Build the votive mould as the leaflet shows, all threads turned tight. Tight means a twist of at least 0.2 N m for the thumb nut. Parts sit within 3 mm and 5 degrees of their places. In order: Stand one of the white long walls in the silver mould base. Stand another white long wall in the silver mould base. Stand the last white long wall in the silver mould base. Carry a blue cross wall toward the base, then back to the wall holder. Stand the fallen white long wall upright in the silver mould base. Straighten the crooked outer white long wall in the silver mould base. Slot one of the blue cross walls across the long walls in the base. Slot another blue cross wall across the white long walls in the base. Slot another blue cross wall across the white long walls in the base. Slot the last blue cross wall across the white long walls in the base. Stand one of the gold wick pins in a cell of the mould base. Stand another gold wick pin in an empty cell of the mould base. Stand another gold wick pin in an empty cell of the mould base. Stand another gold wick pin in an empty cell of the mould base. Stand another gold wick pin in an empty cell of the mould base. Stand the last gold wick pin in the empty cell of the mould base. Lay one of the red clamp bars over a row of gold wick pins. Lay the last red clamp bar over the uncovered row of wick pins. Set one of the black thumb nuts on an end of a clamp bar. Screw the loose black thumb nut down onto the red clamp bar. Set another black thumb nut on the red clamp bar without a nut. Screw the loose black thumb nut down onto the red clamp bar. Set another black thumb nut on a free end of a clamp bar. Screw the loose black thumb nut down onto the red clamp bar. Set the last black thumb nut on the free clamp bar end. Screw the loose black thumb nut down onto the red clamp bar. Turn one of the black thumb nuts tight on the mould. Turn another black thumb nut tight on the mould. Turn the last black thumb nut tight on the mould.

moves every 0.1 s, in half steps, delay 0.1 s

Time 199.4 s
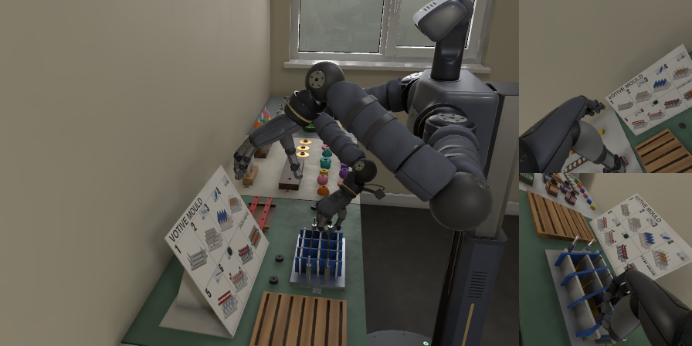C524 R550683547489599500411490455000t518537606i520552608m506544564r490542557l478541552e551613631 L504594465500600500598500482096t515512623i521394624m504394625r487393622l472396602e580584413

R499504501
hold
hold
Rt500502499i500498499
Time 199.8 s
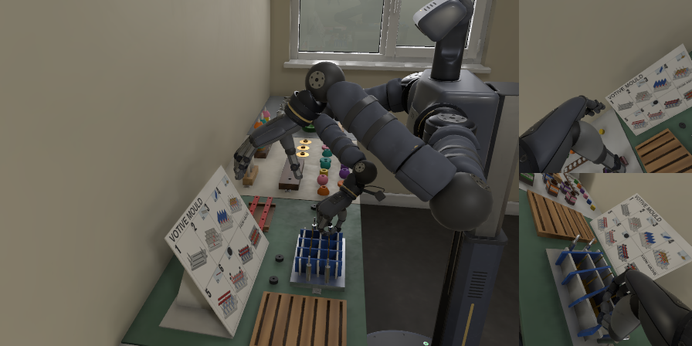C524 R550684547488599500411490455000t518537606i520552608m506544564r490542557l478541552e552613631 L504594465500600500598500482096t515512623i521394624m504394625r487393622l472396602e580584413

R500500500t500500499i500499500
Rt500498500i500502500
Rt500497500i500503500
Rt500496500i500504500
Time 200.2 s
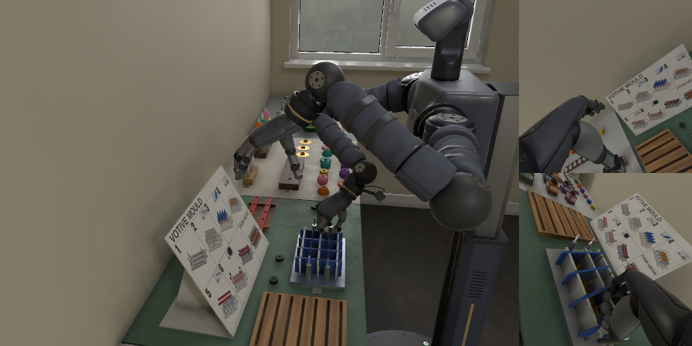C524 R550684547488599500411490455000t518535606i519553608m506544564r490542557l478541552e552613631 L504594465500600500598500482096t515512623i521394624m504394625r487393622l472396602e580584413

Rt500494500i499509500m500500502r500500502l500500502
Rt500497500m500499506
Rt499500500m500499507r500498506l501498505
Ri499501500m500500506r500499504
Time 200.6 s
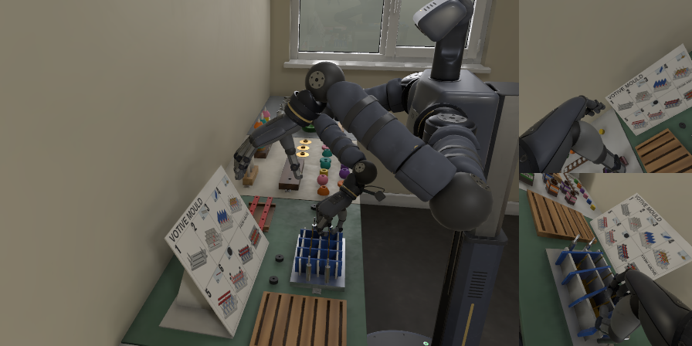C524 R550684547488599500411490455006t518531606i519562608m506543570r490541560l478540554e552613631 L504594465500600500598500482096t515512623i521394624m504394625r487393622l472396602e580584413

Rm500500504r500500504l500500503
Rr500500502l500500502
R500498500m500500502r500500502
R500494500r500500502
R500488500r500500502l501500501
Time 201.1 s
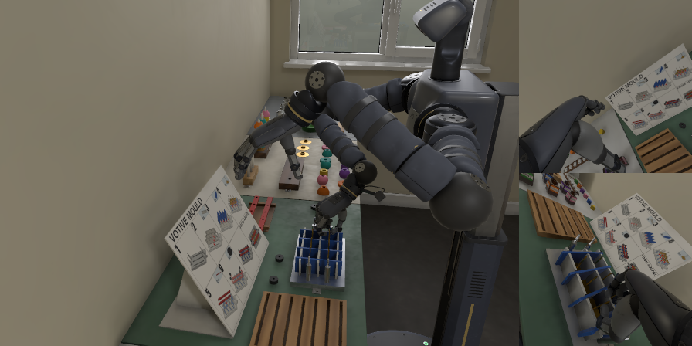C524 R550684547488599500411490455005t517532606i518562608m506543574r490541564l478539558e552613631 L504594465500600500598500482096t515512623i521394624m504394625r487393622l472396602e580584413

R500476500r500499501
R500464500
R501464501
R500472500e493478498
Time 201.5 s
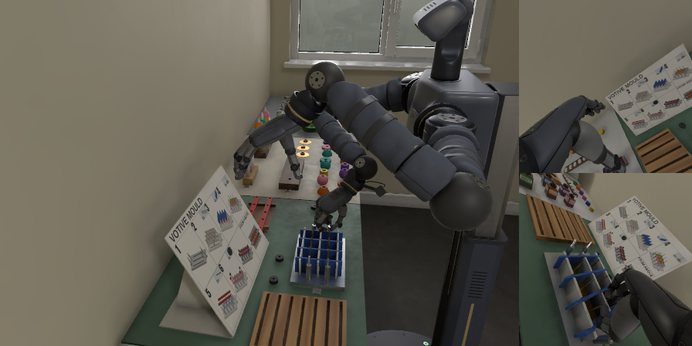C524 R550678547488599500411490455005t517532606i518562608m506543574r490540566l479539559e551610632 L504594465500600500598500482096t515512623i521394624m504394625r487393622l472396602e580584413

R500482500
hold
hold
hold
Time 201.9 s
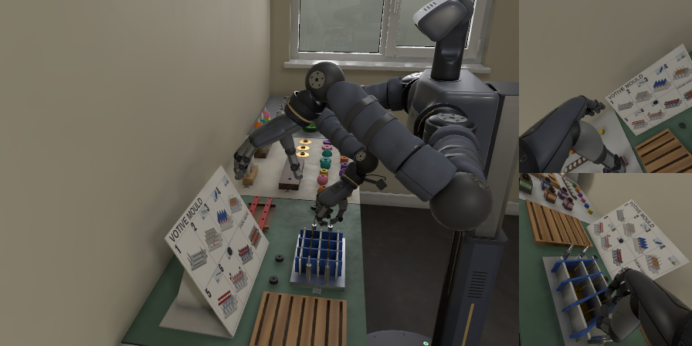C524 R550675547488599500411490455005t517532606i518562608m506543574r490540566l479539559e550608632 L504594465500600500598500482096t515512623i521394624m504394625r487393622l472396602e580584413

Rt501499502i500501502
Rt501493509i498510511
Rt501479517i497526517
Rt500464516i497535513
Rt500466508i500529504
Rt497477500i501517498
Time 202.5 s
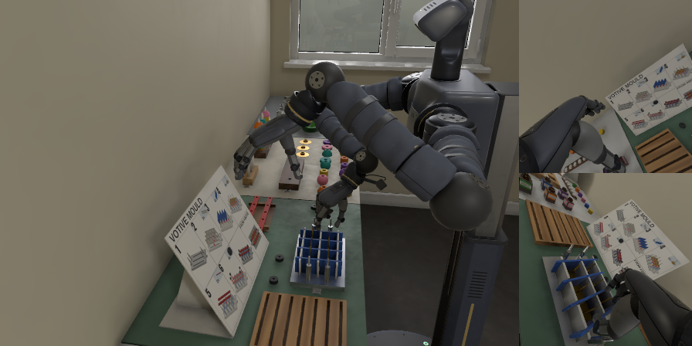C524 R550675547488599500411490455050t518504625i514595626m506543574r490540566l479539559e550608632 L504594465500600500598500482096t515512623i521394624m504394625r487393622l472396602e580584413

Rt497490498
hold
hold
R500488503500502500500t500509501i500492501
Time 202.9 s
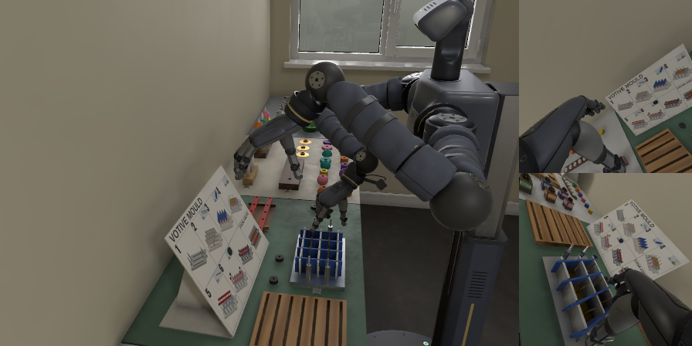C524 R550675547488599500411490455070t515489623i515604624m506543574r490540566l479539559e550608632 L504594465500600500598500482096t515512623i521394624m504394625r487393622l472396602e580584413

R494476508500506500500t500511501i500488501
R477472526499512499500t500514500i500489500
R459478547500516497500t500512500i500494499
R441486569499520496500t500512500i500492499e526468568
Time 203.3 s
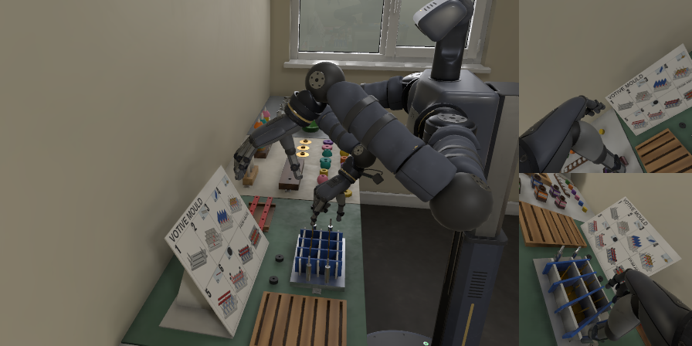C524 R546670552489599501408490462048t516504624i515590626m506543574r490540566l479539559e552604637 L504594465500600500598500482096t515512623i521394624m504394625r487393622l472396602e580584413

R430496581499524496500t500514500i500489500e531466574
R426506585499526496500t500512500i500489500e536472570
R427510584499526496500t500510500i500488500e538482560
R427514584499526496500t500509500i500488500e535484552
